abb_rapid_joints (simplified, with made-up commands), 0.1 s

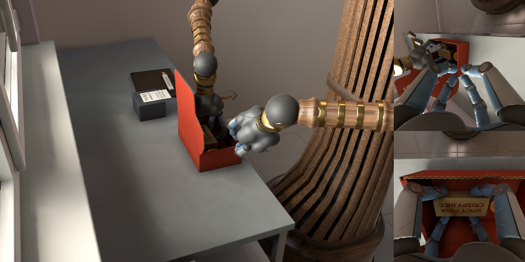R joints 29 61 -109 95 58 -76 29, 581 -23 825, 0 0 -100, 71 71 0, 82, tips 0 -51 178, 50 -1 178, -2 50 178, -50 2 178. L joints 80 61 -106 108 95 -64 -22, 550 229 962, 0 -67 -74, -71 53 -47, 18, tips 0 19 179, 19 0 179, 0 -19 179, -19 0 179. Torso joints 480. Base. Camera 1021 1135 1675, -28 -78 -56, -94 33 0
T_ROB_R: MoveAbsJ [29.5,61.0,-108.7,94.9,58.2,-76.0,29.3], v10, fine, tool0;
T_ROB_R: g_MoveTo 81.7;
T_ROB_R: Set_thumb [0.0,-51.3,178.0];
T_ROB_R: Set_index [49.9,-1.4,178.1];
T_ROB_R: Set_middle [-1.5,50.0,177.7];
T_ROB_R: Set_ring [-49.9,1.6,178.1];
T_ROB_L: MoveAbsJ [80.1,61.0,-106.2,108.2,95.4,-64.5,-21.9], v10, fine, tool0;
T_ROB_L: g_MoveTo 18.3;
T_ROB_L: Set_thumb [0.0,18.8,178.7];
T_ROB_L: Set_index [19.1,0.2,178.8];
T_ROB_L: Set_middle [0.2,-19.1,178.6];
T_ROB_L: Set_ring [-19.3,-0.5,178.7];
Set_torso [480.4];
Set_base [0.0,0.0,0.0];

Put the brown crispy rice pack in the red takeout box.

T_ROB_R: MoveAbsJ [29.5,61.0,-108.7,95.0,58.2,-76.1,29.4], v10, fine, tool0;
T_ROB_R: g_MoveTo 85.9;
T_ROB_R: Set_thumb [0.0,-53.6,178.0];
T_ROB_R: Set_index [51.3,-0.8,178.0];
T_ROB_R: Set_middle [-0.7,52.1,177.6];
T_ROB_R: Set_ring [-51.5,-0.3,178.1];
T_ROB_L: g_MoveTo 18.4;
T_ROB_L: Set_thumb [0.0,19.2,178.9];
T_ROB_L: Set_index [19.0,0.3,178.8];
T_ROB_L: Set_middle [0.2,-18.9,178.7];
T_ROB_L: Set_ring [-19.2,-0.5,178.7];
Set_base [-0.1,-0.1,0.0];
